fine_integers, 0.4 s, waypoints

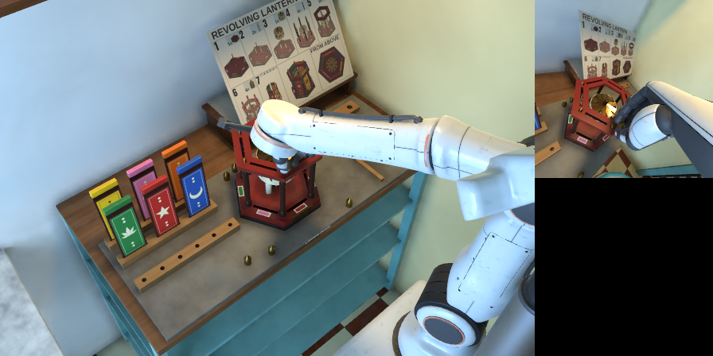R 517 3 254, 10 -1 -100, 46 -89 5, 6, tips 22 52 176, 34 79 178, 9 78 177, -14 61 80, -30 55 75. Base. Camera -92 539 1129, 52 -41 -75, -64 -77 -2
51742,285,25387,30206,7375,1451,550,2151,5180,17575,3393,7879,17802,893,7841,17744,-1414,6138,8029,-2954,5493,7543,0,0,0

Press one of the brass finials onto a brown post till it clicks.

52907,561,25330,30017,7851,1665,0,2366,7783,16570,3038,6471,17282,768,6565,17143,-1440,6169,7933,-2835,5518,7589,-1,0,2
